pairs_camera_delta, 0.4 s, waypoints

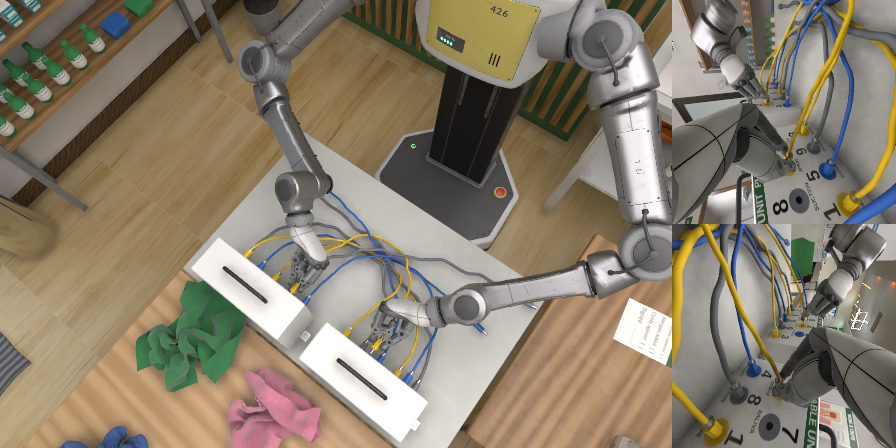R -90 144 1179, -45 83 34, 80 54 -27, 1, tips 16 37 135, 17 61 137, 7 49 68, -12 47 60. L 99 263 1113, -47 81 35, 77 57 -29, 1, tips 16 -38 135, 17 -63 136, 7 -49 68, -11 -47 60. Base. Camera 1252, -8 -35 -93

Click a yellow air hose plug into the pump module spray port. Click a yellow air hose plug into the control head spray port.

R: position x=-2 y=+1 z=+0 rotation rx=-0.1 ry=+0.0 rz=+0.0 grip=-1 thumb thumb_x=+9 thumb_y=+41 thumb_z=-20 index index_x=+9 index_y=-40 index_z=-22 middle middle_x=+0 middle_y=+0 middle_z=+0 ring ring_x=+0 ring_y=-1 ring_z=+0 | L: position x=-7 y=+5 z=-1 rotation rx=-0.1 ry=+0.1 rz=+0.1 grip=-1 thumb thumb_x=+7 thumb_y=-20 thumb_z=-7 index index_x=+4 index_y=+21 index_z=-8 middle middle_x=+0 middle_y=+0 middle_z=+0 ring ring_x=+0 ring_y=+0 ring_z=+0 | base forward=+0 left=+0 turn_left=+0.0
